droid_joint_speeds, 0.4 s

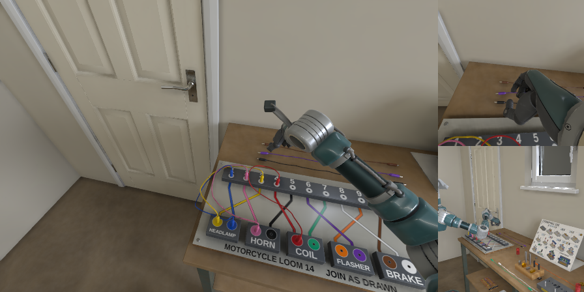R joints 60 35 -57 105 36 -80 84, 622 -40 959, 14 39 -91, 94 -33 1, 8, tips 17 30 107, 18 64 108, 6 43 74, -10 40 66, -22 39 60. Torso joints 665. Base. Camera 134 18 1391, 70 18 -69, 24 -97 0

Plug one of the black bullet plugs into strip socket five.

[-0.22, -0.01, -0.10, -0.10, -0.22, 0.26, 0.05, 0.91, 0.000, 0.000, 0.000, 0.000, 0.000, 0.000, 0.000, 0.000, 0.000, 0.000, 0.000, 0.000, 0.000, 0.000, 0.000, 0.003, 0.000, 0.000, 0.000]
